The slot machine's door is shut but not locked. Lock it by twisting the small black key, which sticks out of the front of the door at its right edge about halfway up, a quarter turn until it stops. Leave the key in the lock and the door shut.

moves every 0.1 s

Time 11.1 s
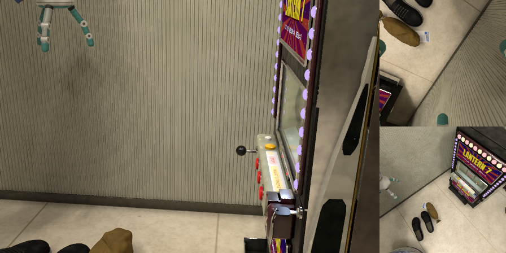C518 R415533519500600500511500599142t500418647i571541647m429541647e382436467

R499499500
R500500499
R500503499e500505500
R500509499e500510500
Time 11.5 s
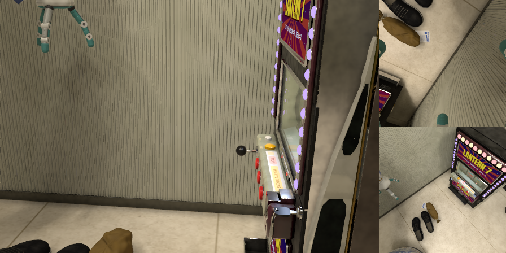C518 R415533519500600500511500599142t500418647i571541647m429541647e382436467

R499515500e499517500
R499521500e500522500
R499526500e500527500
R500532500e501531499
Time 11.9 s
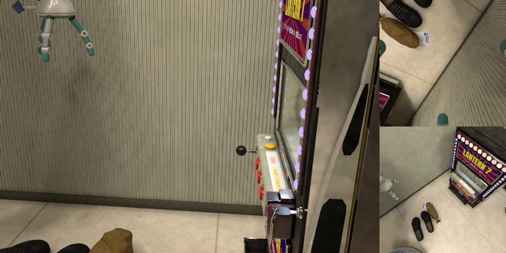C518 R415540519500600500511500599142t500418647i571541647m429541647e382442467

R500537500e500536498
R500537500e500536498
R499534500e500534499
R499533500e500533500
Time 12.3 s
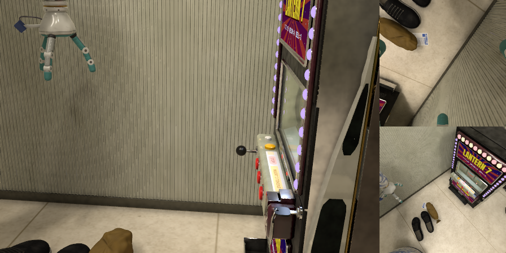C518 R415552519500600500511500599142t500418647i571541647m429541647e382453467

R499531500e500532500
R500531500e500533500
R500531501e500532500
R500531501e500532500
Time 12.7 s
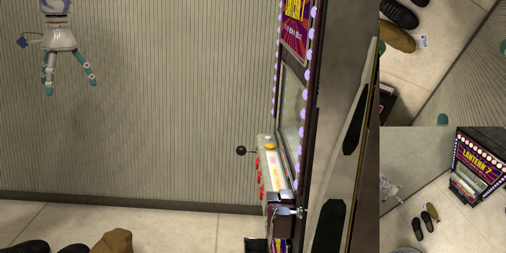C518 R415561519500600500511500599142t500418647i571541647m429541647e382463467

R499531501e500532500
R500531500e500532500
R500533500e500533500
R500532500e500533500
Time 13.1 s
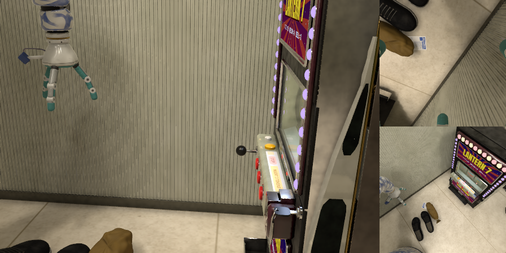C518 R415572519500600500511500599142t500418647i571541647m429541647e382473467

R500531500e500532500
R500531500e500532500
R500531500e500532500
R499532500e499533500
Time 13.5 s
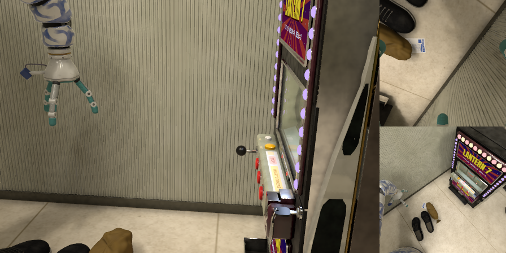C518 R415581519500600500511500599142t500418647i571541647m429541647e382483467

R500532501e499533500
R500532501e499533500
R500531500e500532500
R500528500e500530501
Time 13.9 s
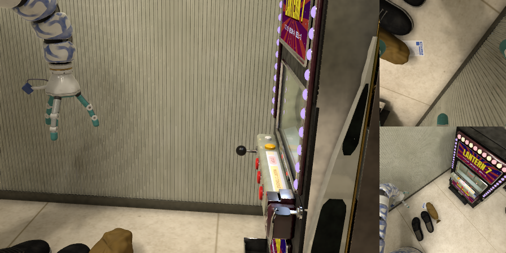C518 R415591519500600500511500599142t500418647i571541647m429541647e382493467

R500524500e499527501
R500518500e499521501
R500512500e500513500
Re500506499
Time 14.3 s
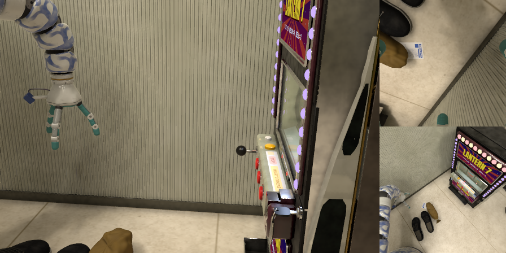C518 R415597519500600500511500599142t500418647i571541647m429541647e382500467

hold
hold
hold
R505499493498498498500t500509500i492495500m508495500e493512496
R511497486497495496500t500512500i490494500m510494500e490522494
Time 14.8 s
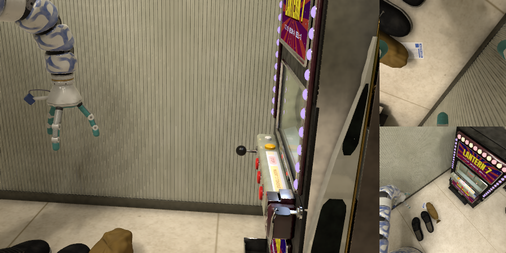C518 R416597518500600499510501600136t500424647i566538647m434538647e382501467

R516497479495493495500t500511500i491495500m509495500e489525489
R523496469492490492500t500508499i491495499m509495499
R531494459490487490500t500506500i491495500m509495500
R538492451487485488500t500505500i491495500m509495500
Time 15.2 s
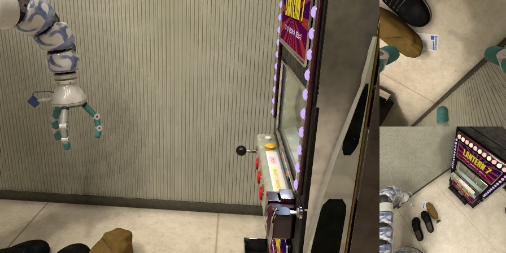C518 R424596509509599492499508600111t500435647i554531647m446531647e379510463

R541493445486483487500t500506500i490494500m510494500
R543492443485482486500t500507500i490494500m510494500
R544492442485482486500t500508500i490494500m510494500
R545491443485482486500t500508500i490494500m510494500
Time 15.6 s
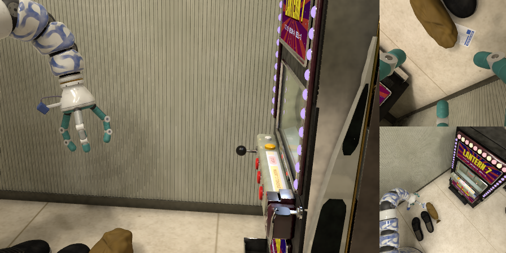C518 R438593492526595482483523596087t500443647i543524647m457524647e378520455

R543493442485482486500t500508500i490494500m510494500
R544492443485482485500t500508500i489494500m511494500
R545492441485482485500t500508500i489494500m511494500
R544492442485482485500t500511500i489494500m511494500
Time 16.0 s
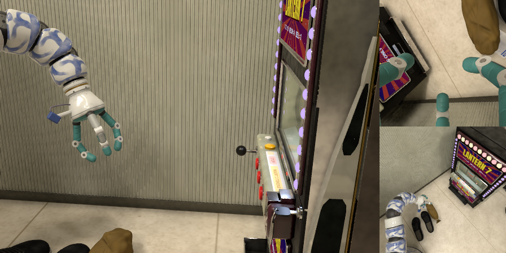C518 R452591474544586475470540586061t500454647i530517647m470517647e377530445

R544491442485482486500t500512500i489494500m511494500
R543493442485482486500t500512500i495497500m505497500
R544491442485482486500t500513500i495497500m505497500
R543493442485482486500t500513500i496498500m504498500
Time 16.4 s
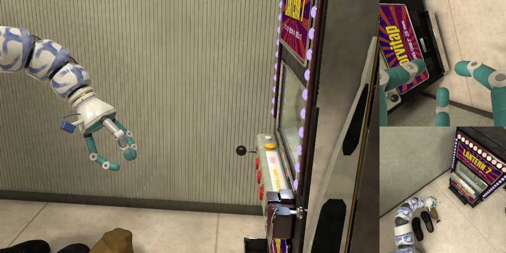C518 R467589456560575472462558572038t500470647i522513647m478513647e378539430

R545492442486482485500t500503499i494496498m506496498
R544492442486482485500t500501500i498499500m502499500
R544492442486481485500t500505499i495497498m505497498
R544493441486481486500t500512497i489494495m511494495e512519428
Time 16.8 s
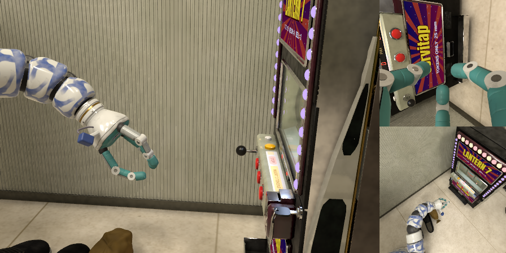C518 R482586439576561475459573555026t500476646i517509646m483510646e382548411

R544493441486481486500t500501500i501501500m499501500e513515426
R544492442486482486500t500499501i505503502m495503502
R544492442486481485500
R544492442486481485500
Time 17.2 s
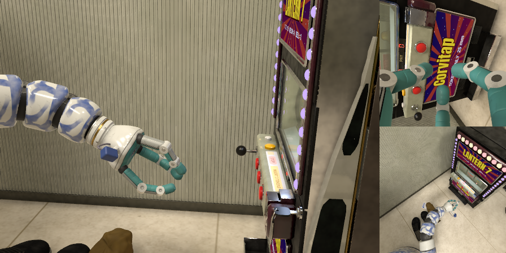C518 R496583421588545483462586535028t500477646i519511646m481511646e386552390

R544493440486481486500
R545492440486481486500
R545493440486482486500
R543493442487482486500
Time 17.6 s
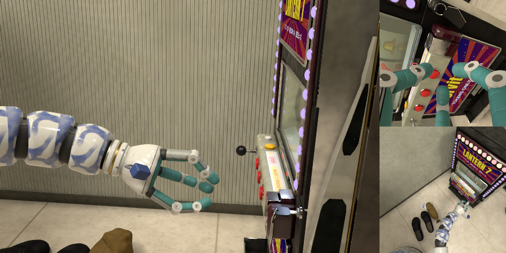C518 R511581404595530496471595515029t500477647i519511647m481511647e390553370

R540493447488483487500
R534494454490485489500
R527496464491488492500
R517498476494492495500
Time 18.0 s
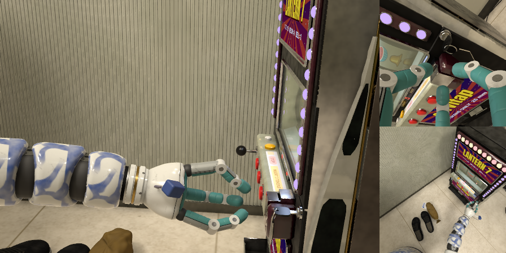C518 R522578391598519508481598501029t500477647i519511647m481511647e393553359

R509499486
hold
hold
hold
hold
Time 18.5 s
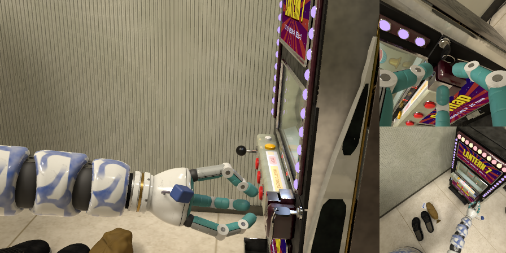C518 R523579388598518510482598498029t500477647i519511647m481511647e394554357

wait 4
R506500498
R512501496
R517502495
R519503495
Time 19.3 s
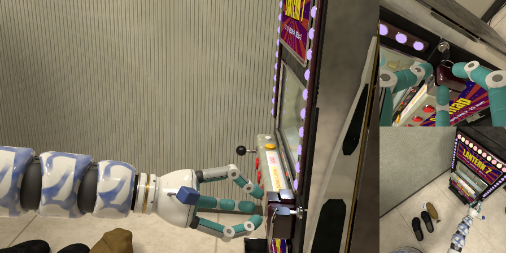C518 R526579387598517510483598498029t500477647i519511647m481511647e395554359

R520501496
R519500496
R517499498
R515498500
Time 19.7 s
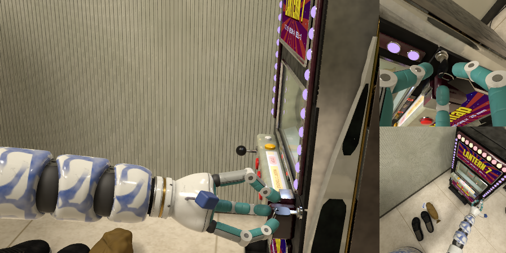C518 R532580386598518510483598499029t500477647i519511647m481511647e400554363

hold
hold
hold
R501498500
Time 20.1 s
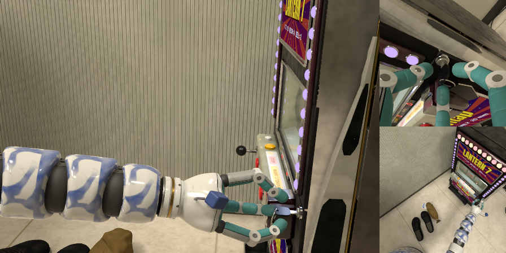C518 R534580386598518510482598498029t500477647i519511647m481511647e402555364

hold
hold
R501501499t500505500i496497500m504497500
R501502499
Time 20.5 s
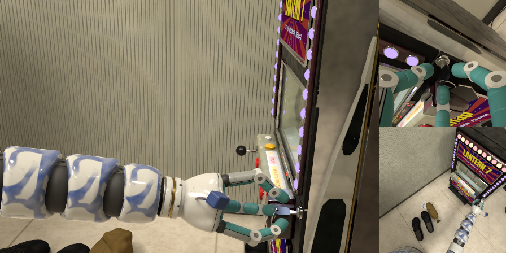C518 R535580386598518510483598498024t500480647i518510647m483510647e402554364

R502502499t500505500i495497500m504497500
R501502500t500505500i495498500m505497500
Rt500505500i495498500m505497500
Rt500505500i495497500m505497500
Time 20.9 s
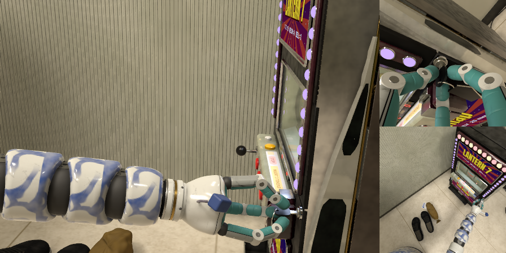C518 R535580386598518510483598498012t500486647i512507647m488507647e403555364

Rt500505500i495497500m505497500
R500499500t500505500i495497500m505497500
Rt500500499i495497500m505497500
R500499500499500500500t500499499i494496499m506496499
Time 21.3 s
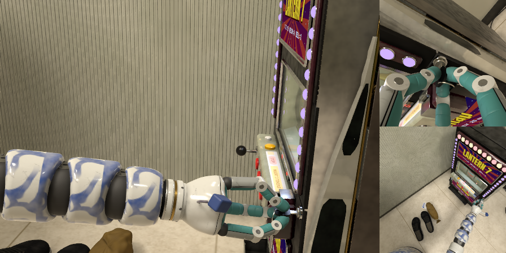C518 R535580386598518510483598498004t500488647i507505648m492505648e403556364

R501499500494500500500t500510495i489493492m511493492
R501499500489500501500t500519490i480487483m521487483
R502498500482500502500t500525485i473484475m527484475
R501498501478500503500t500523486i474484477
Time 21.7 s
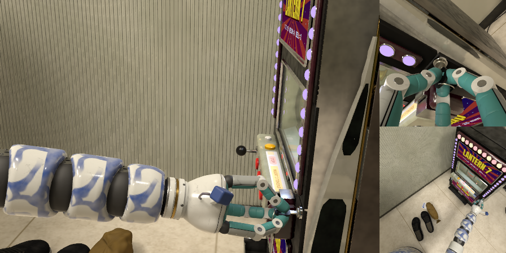C518 R536580386598519508482597487000t500491646i505504646m495504646e403553366

R501498501475500503500m526485477
R501498501474501503500
R500498500474501503500
R500498500474501504500
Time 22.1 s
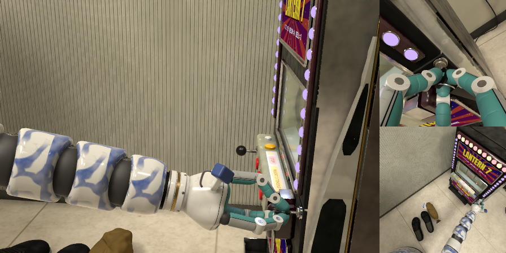C518 R536580386597523502480590461000t500491645i505505646m495504646e404547374

R500498500474501504500
R500498500474501504500
R500499500473501504500
R500499500473501504500
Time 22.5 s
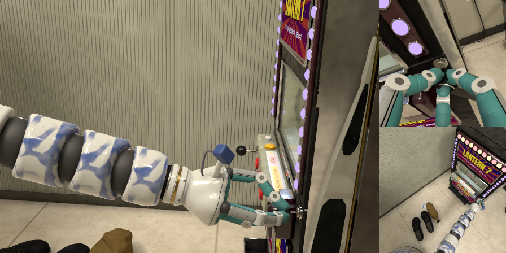C518 R536580385596526495477575439000t500491646i504505646m494504646e405541382

R500498501473500504500
R500499501474500504500
R500499501474500504500
R500499501474501504500
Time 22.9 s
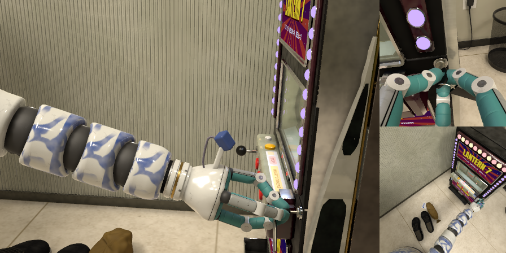C518 R536580386596527488475555420000t500492645i505505646m494504646e406537390

R500499501474501504500
R500499500473500503500e506496516
R500499500474500503500
R500499500474500504500
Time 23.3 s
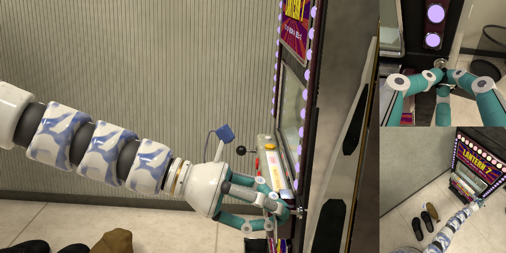C518 R536580386595525481473530408000t500492645i505505646m494504646e408536395

R500499500474501504500
R500499500474501504500
R500499501474500503500
R500499501474500503500
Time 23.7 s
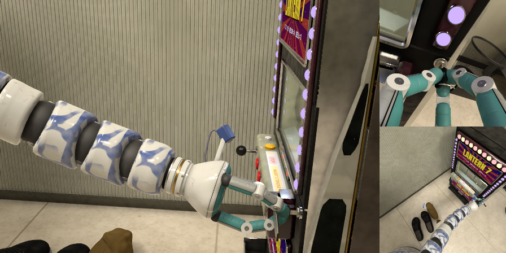C518 R536580386594522474472503404000t500491646i505505646m494504646e410534400

R500499501476500503500
R500499501479500503500e505503506
R500499500483500502500
R500499500487500502500
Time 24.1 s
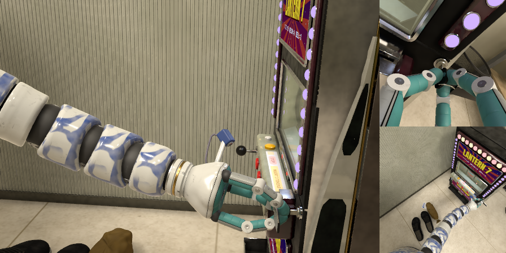C518 R536580386594518469473481406000t500492645i504505646m494504646e412535402

R500499500492500501500
hold
hold
hold
R500499500501500500500t500516490i481486484m521488484
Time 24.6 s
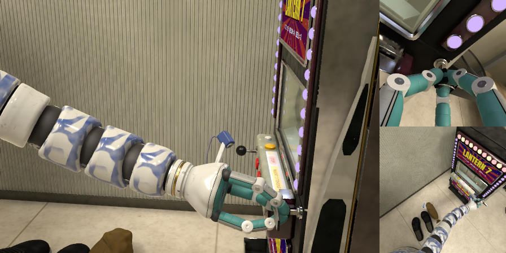C518 R536579386593517469473476407000t500492645i504506646m494504646e412535403

R500499499503500499500t500506497i493495495m508496495
R500499499507500499500t500499500i501500500m499500500
R500499499511501498500t500497500i503501500m498501500
R499499500514501498500t500495500i504502500m496502500
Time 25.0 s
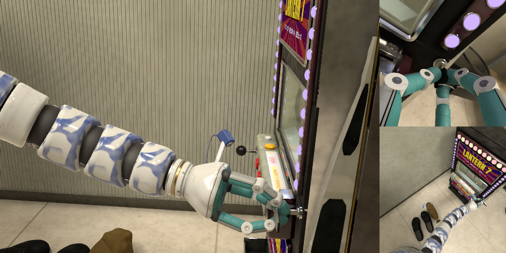C518 R536579386594518470472483405005t500488646i506507646m492505647e412535402

R497498501514500498500t500483500i517508500m486508500
R491497502511500499500t500480500i519508500m484509500
R485495505508500499500t500488500i514505500m488507500
R479493508t500497500e480490513
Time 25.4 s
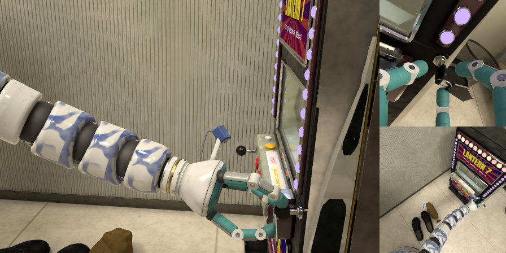C518 R533579386594520472472495404039t500471646i523514646m477513646e409534402

R473492510i502500501e478487519
R469492510e475482522
R465491511e472479524
R462490513e472478526
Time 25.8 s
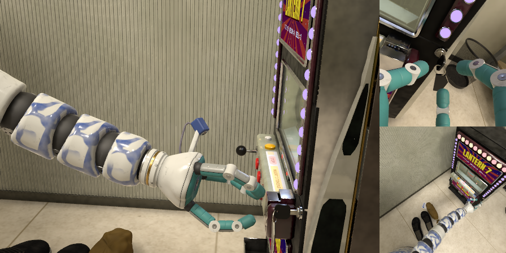C518 R524577389594521473473496404040t500472646i524514647m476514647e401530407

R461492513e470480524
R463492513e470483521
R472495509e478488515
R483496505e487492509
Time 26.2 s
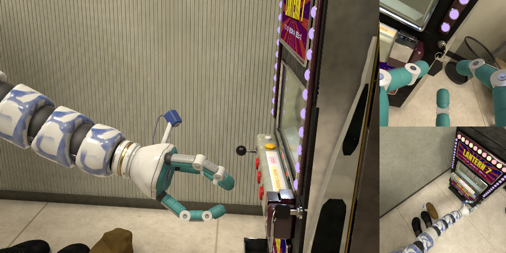C518 R514574392594521473473497404040t500472646i524514647m476514647e392525414

hold
hold
hold
hold
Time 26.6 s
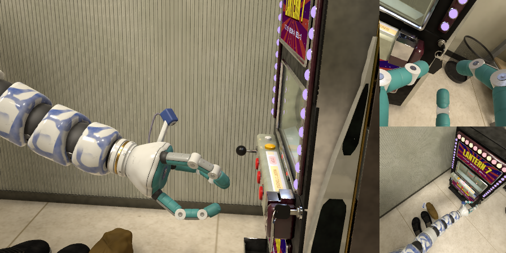C518 R513574392594521472472496404040t500472646i524514647m476514647e390524415

hold
hold
R500499500
hold
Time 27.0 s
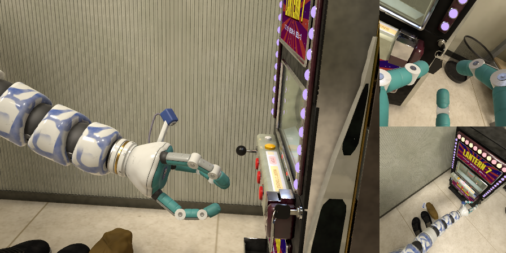C518 R513574392594521472472496404040t500472646i524514647m476514647e390524415

hold
hold
hold
hold
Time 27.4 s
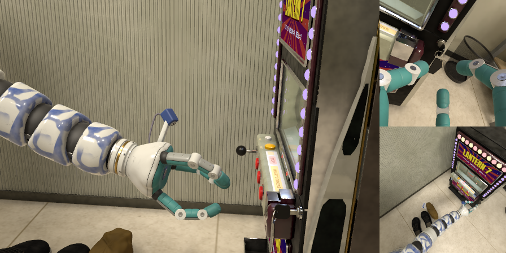C518 R513574392594521472472496404040t500472646i524514647m476514647e391524415

hold
hold
hold
hold
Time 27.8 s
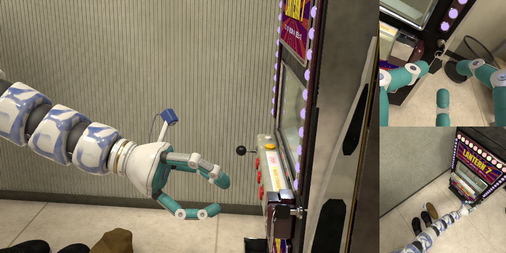C518 R513574392594521472472496404040t500472646i524514647m476514647e391524415

done
